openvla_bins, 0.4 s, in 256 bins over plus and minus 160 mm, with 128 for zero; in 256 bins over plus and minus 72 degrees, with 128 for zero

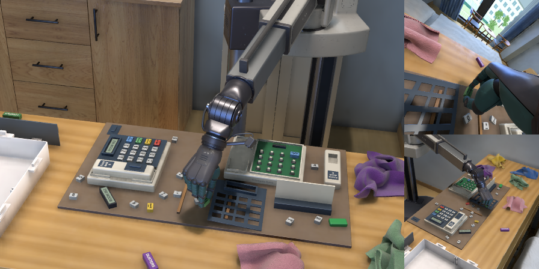R 7 166 1513, -2 84 54, -52 45 -72, 5, tips 15 29 121, 16 66 123, 7 32 75, -8 28 68, -17 30 59. Base. Camera 1025, 3 -84 -54

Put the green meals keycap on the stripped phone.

199 89 151 129 163 148 0 128 128 128 128 128 128 128 128 127 128 128 127 127 129 127 128 128 128
